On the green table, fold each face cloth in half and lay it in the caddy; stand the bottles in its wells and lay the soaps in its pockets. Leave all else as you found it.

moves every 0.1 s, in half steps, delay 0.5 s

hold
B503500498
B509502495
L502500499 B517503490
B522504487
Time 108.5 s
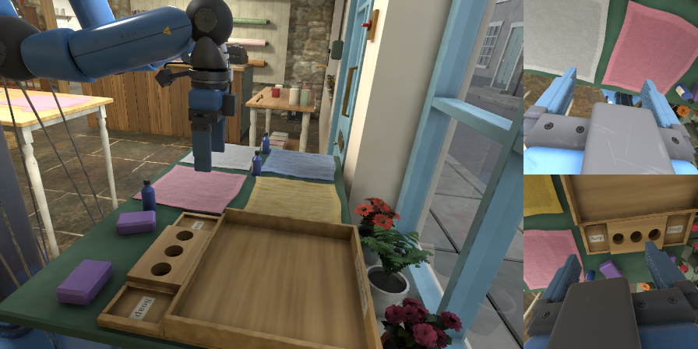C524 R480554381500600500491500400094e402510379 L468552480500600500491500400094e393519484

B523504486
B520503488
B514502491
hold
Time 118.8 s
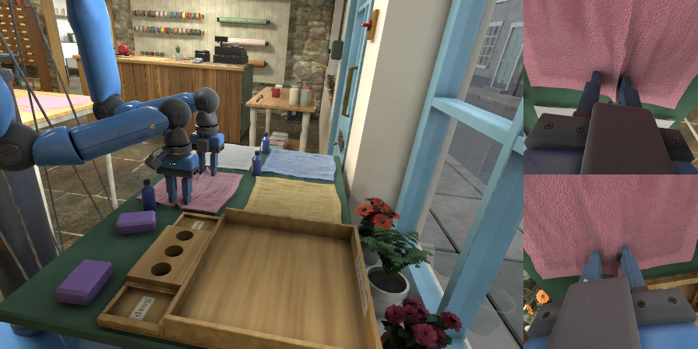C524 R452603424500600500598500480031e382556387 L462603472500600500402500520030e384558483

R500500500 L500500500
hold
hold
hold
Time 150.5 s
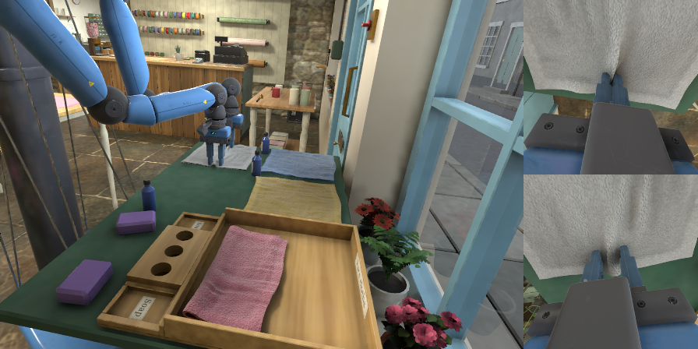C524 R465603493500600500599500486027e405545441 L472603542500600500401500515005e397557520

hold
R502504499500500500504
hold
R499504498500500500504
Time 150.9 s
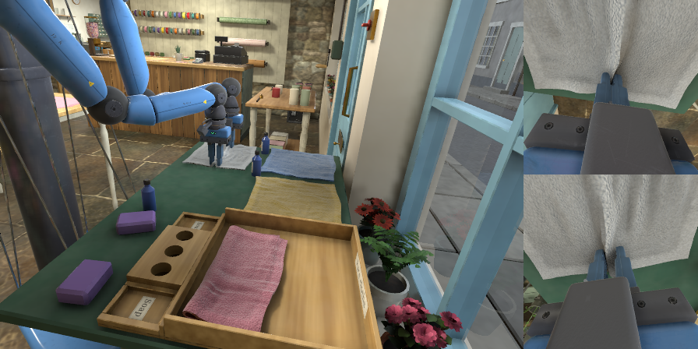C524 R465603493501600500599499486017e405545441 L472603542500600500401500515004e397557520

hold
hold
R501500497 L500500500
R502496499499500498500 L502496499501500497500
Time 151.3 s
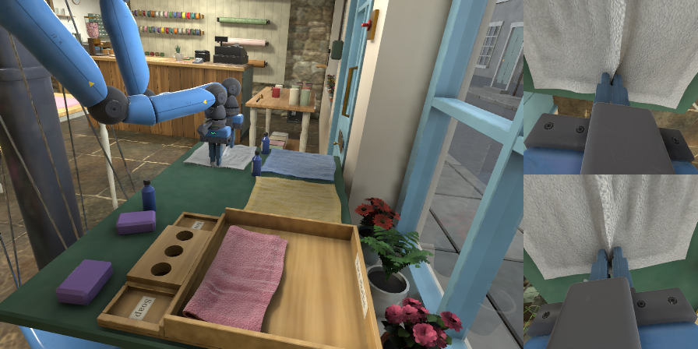C524 R465603493501600500599499486011e405545441 L472603542500600500401500515005e397557520

R502486499497500495504 L504486498499500494500
R503476496498500490500 L504476500498500490500
R503466496498500487500 L504466500498498487500
R504460498498500486500 L506460499498498486500
R505456497497502484500 L507456497497500484500
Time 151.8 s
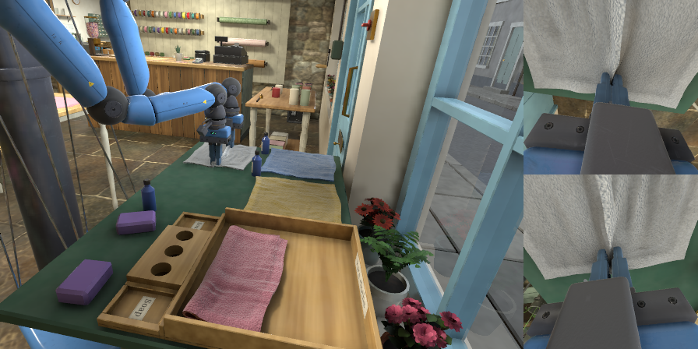C524 R465602493501600500599499486010e405545441 L472602542500600500401500515005e397557520

R507456497497502484500 L508456498497500484500
R508456494497500484500 L508456498497500484500
R508454494497500484500 L509454496499500483500
R506452490497500484500 L509452491499500483500
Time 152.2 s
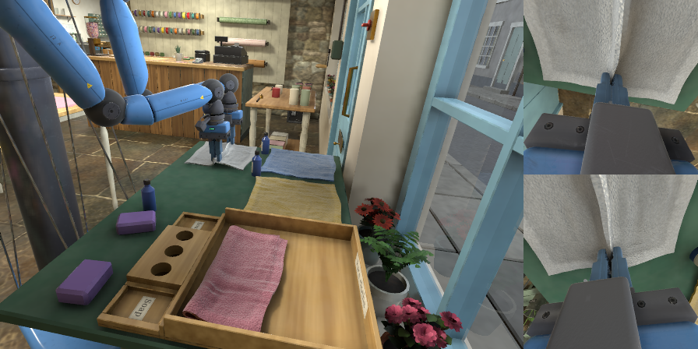C524 R466596493509600499599491486009e402546440 L474596542508600499401508515005e394557519

R507452486497500484500 L507450488497500484500
R507452481497500484500 L508450483498500486500
R508450479497500484500 L508450479498502486500
R509450476497500484500 L509452476497502484500
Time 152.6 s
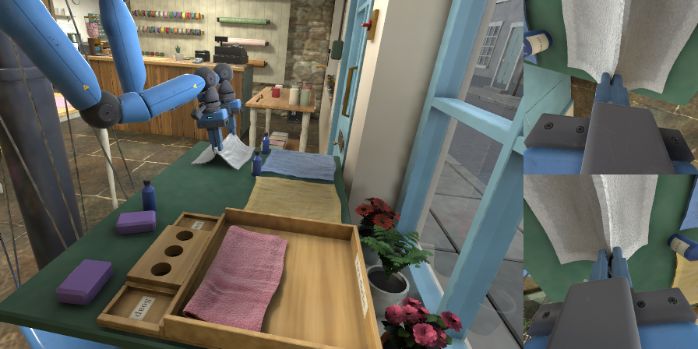C524 R468588492519598498597480486009e400547439 L475588541519598497403519514005e393558519

R510454473496500486500 L510454473497500484500
R509460472496502486500 L510458473497500484500
R509464472497502484500 L509462472498500486500
R508468470498500487500 L508468470498500487500
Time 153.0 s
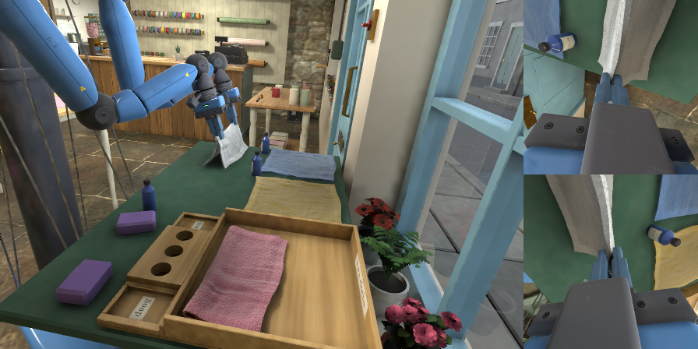C524 R469577489531595496594468486009e398548438 L477577539531595495406531514005e392558518

R507472468498500492500 L507474468498500490500
R505476464498502492500 L508476465498500492500
R506478462 L508476461499502494500
R506478457497500495500 L506478457499502494500
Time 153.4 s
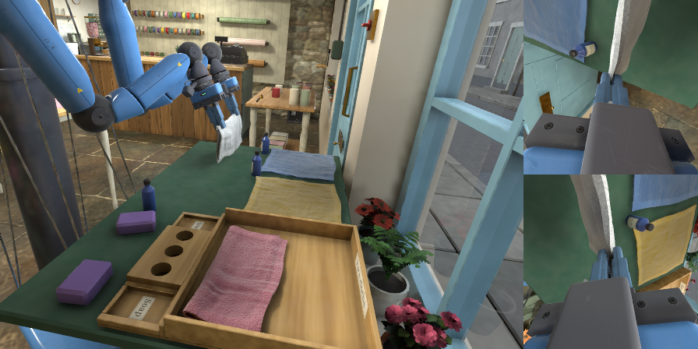C524 R471567484542591494590458487009e396550437 L479567533542591493410542514005e391558518

R507480455497500495500 L507480455499500494500
R506484451499502494500 L506484453497500495500
R506486451499502494500 L506486453497500495500
R504490458497500495500 L506488457499500494500
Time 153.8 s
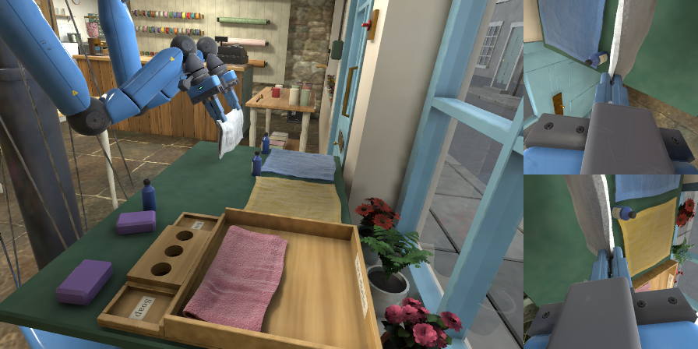C524 R473561477549587493586450487009e395551434 L481561526548587492414549513005e390558517

R503494465498500496500 L503492465
R502496477498500496500 L502496477499502498500
R502498486 L502498486499502498500
R501498493 L501500493499500498500
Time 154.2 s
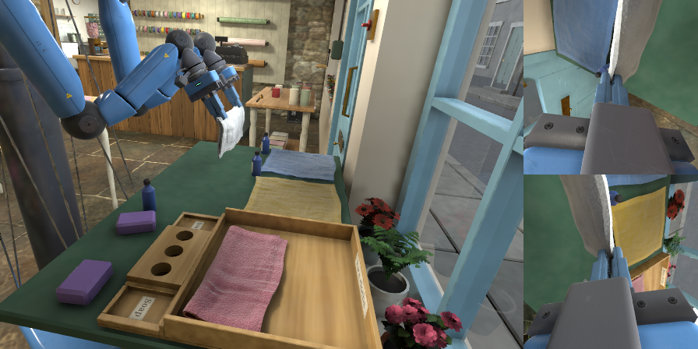C524 R475556467552585492584447487009e393552430 L482557516552585492416553513005e391558517

hold
hold
hold
hold
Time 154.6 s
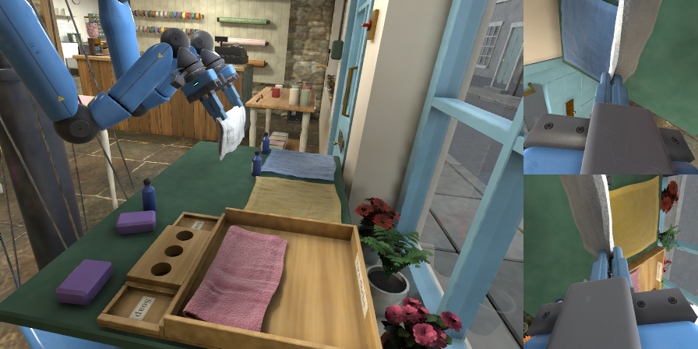C524 R475555459555583491582444487009e391554426 L483555508554584491418555513005e391558516

hold
hold
hold
hold
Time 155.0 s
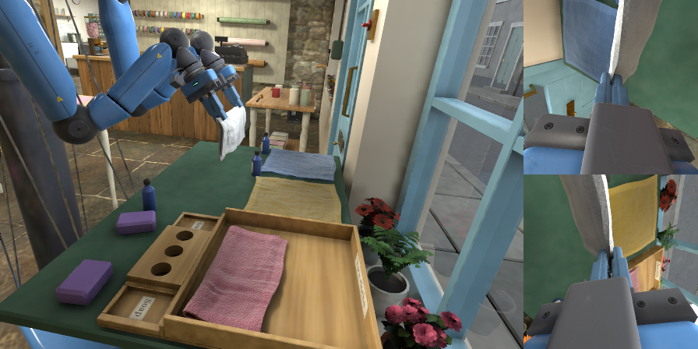C524 R476555458555583491582444488009e391554426 L484555507555583491418556513005e391558516

hold
hold
hold
hold
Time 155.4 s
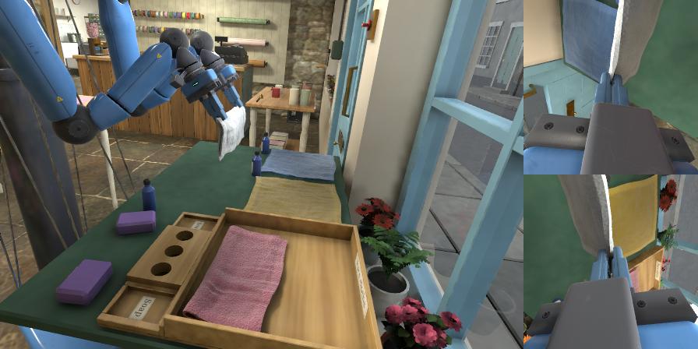C524 R476555458555583491582444488009e391554426 L484555507555583491418556513005e390558516

hold
B500498500
B500488500
B500473500
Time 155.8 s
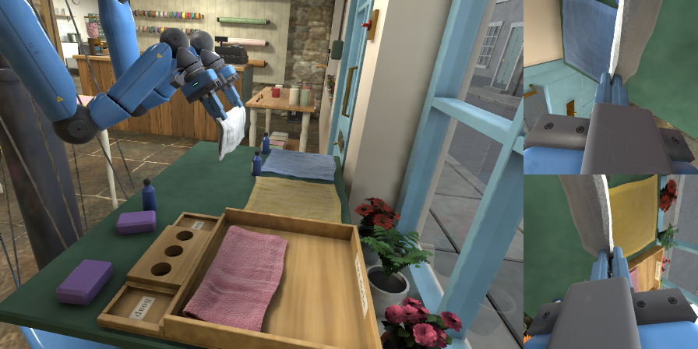C524 R476555458555583491582444488009e391554426 L484555507555583491418556513005e391558516

B501460501
B501454500
B501455500
B500465500
B500481500
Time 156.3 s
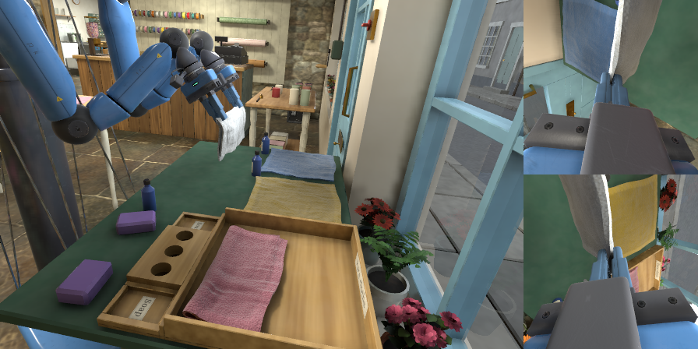C524 R475555456555583490582444488009e391554420 L483555506555583490418556513005e390558511

hold
hold
hold
hold
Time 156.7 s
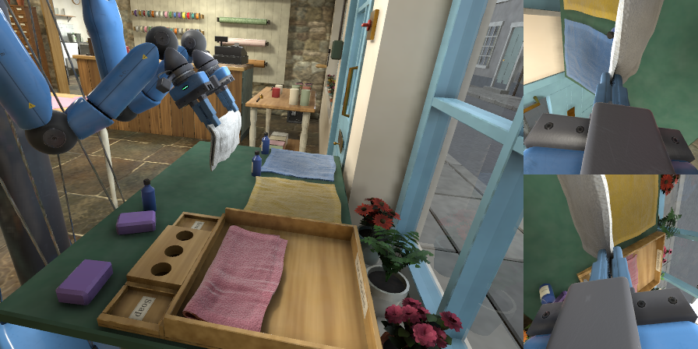C524 R473555437555583491582444487009e389554405 L481555486555583491418556514005e388558496

hold
hold
hold
hold
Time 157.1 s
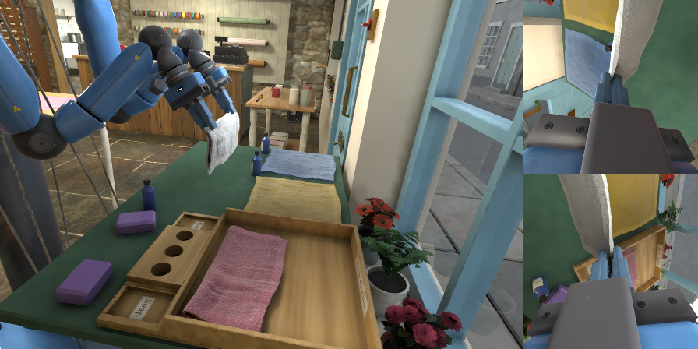C524 R472555433556583491582444488009e388554401 L480555483555583491418556513005e387558491

hold
hold
R500500491 L500498491
R500498482 L500498482
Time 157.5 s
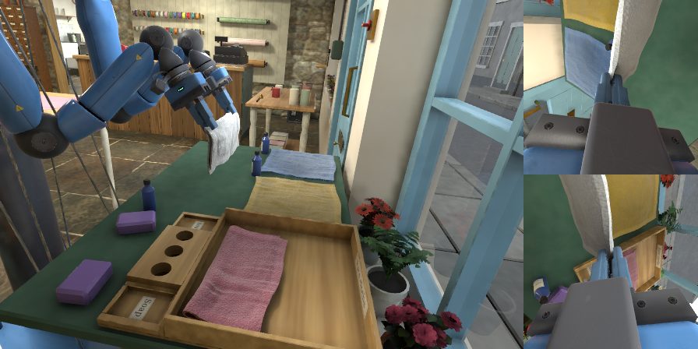C524 R472555433555583491582444487009e388554401 L480555482555583491418556513005e387558491

R503498470 L503500470
R506500457 L506500457
R510500442 L508500441
R510500429 L509500430
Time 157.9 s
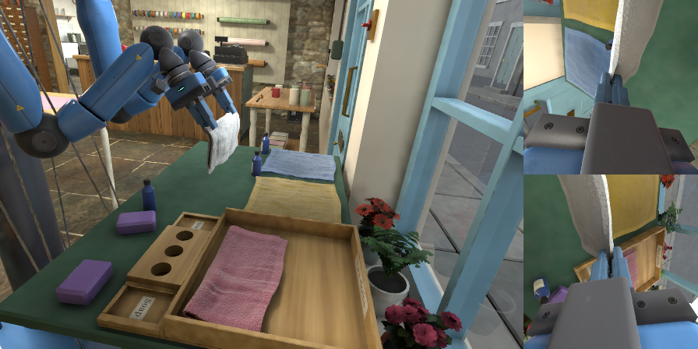C524 R472555434555583491582444488009e388554401 L480555483555583491418556513005e387558491

R512498423 L513498425
R516500422 L515498424
R519498424 L517498423
R520498426 L518500425
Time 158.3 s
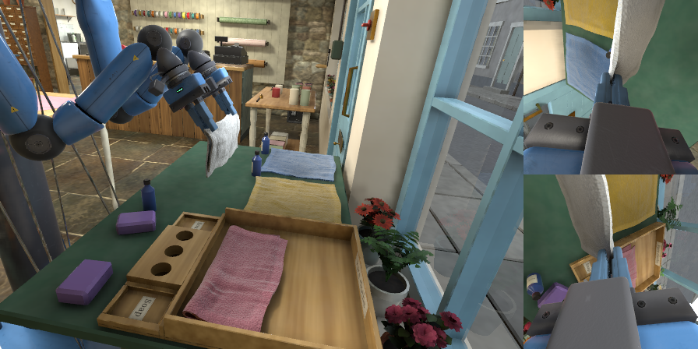C524 R473555427555583491582444488009e387554398 L481555476555583491418556513005e389558490

R520500426 L519500427
R520500426 L521500428
R523500427 L523500427
R526500428 L525500426
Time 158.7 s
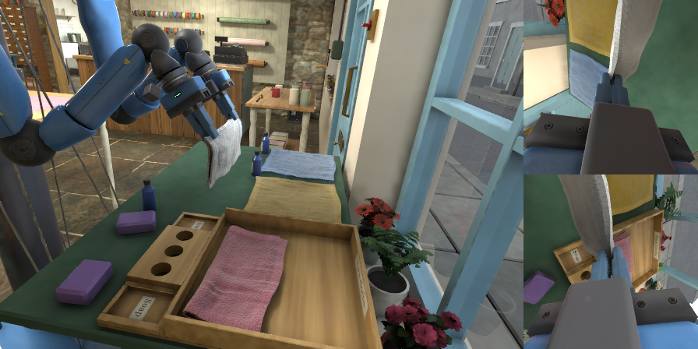C524 R476555411555583491582444488009e386555393 L484555460555583491418556513005e394557487

R527500427500500500500 L526500428
R528500429 L527502430500500500500
R528502429 L528502429
R530502428498500501500 L530502428
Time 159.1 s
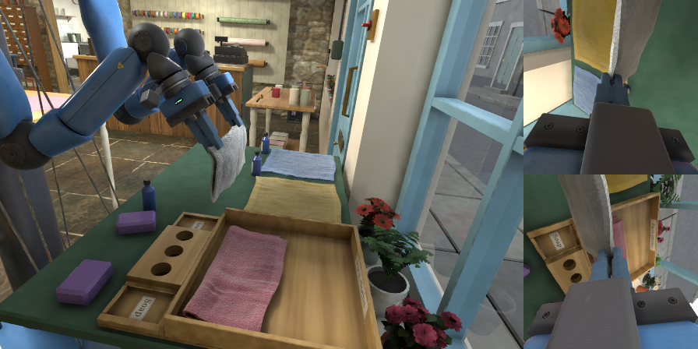C524 R481555395555583491582444488009e387555388 L489555444555583491418555513005e401555480

R533502429 L533502429498500501500
R535502430 L534502431
R536504432 L535504430
R538504431 L536504432500500500500
